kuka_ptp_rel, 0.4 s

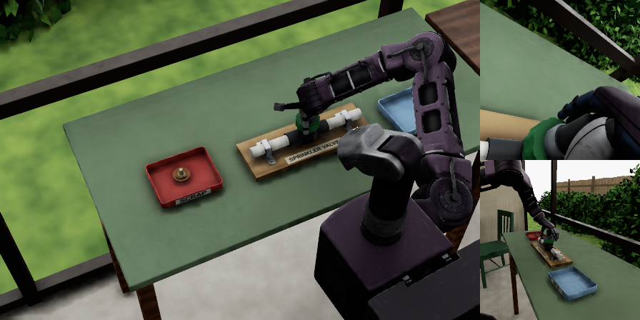R joints 113 34 -135 105 63 -67 115, 544 -192 93, -1 0 -100, 81 -58 -1, 73, tips 13 -4 105, 18 82 105, 3 82 106, -11 82 102, -23 80 90. Torso joints 665. Base. Camera -408 508 1388, 55 -30 -78, -49 -87 -2

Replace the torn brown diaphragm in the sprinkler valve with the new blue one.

PTP_REL {A1 -5.95, A2 14.63, A3 9.11, A4 -1.13, A5 2.25, A6 22.56, A7 -52.80}
GRIP(72.8)
SET_torso({t1 1.7})
